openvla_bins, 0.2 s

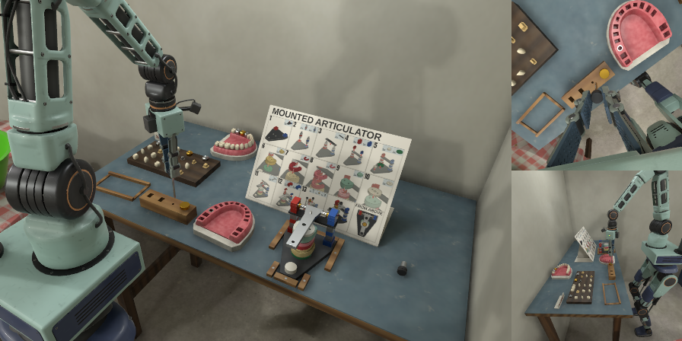R -230 -8 1038, -1 83 56, 60 45 -66, 21. Base. Camera 1586, 1 -83 -56

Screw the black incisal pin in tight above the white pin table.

154 129 107 127 94 104 30 128 128 128
